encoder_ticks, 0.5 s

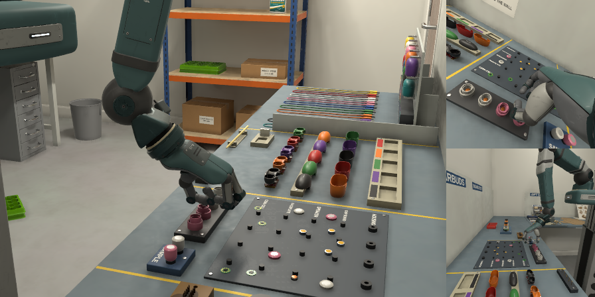R joints -38 64 130 -55 27, 361 268 841, -8 28 -96, 96 28 0, 9, tips 17 30 107, 18 64 108, 6 44 74. Torso joints 792. Camera 861 -394 1227, -56 77 -32, 81 59 1
1621,2780,3530,1426,2353,9,17,30,107,18,64,108,6,44,74,792

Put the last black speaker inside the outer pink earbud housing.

1710,2746,3427,1594,2111,8,17,30,106,18,64,108,6,44,75,792
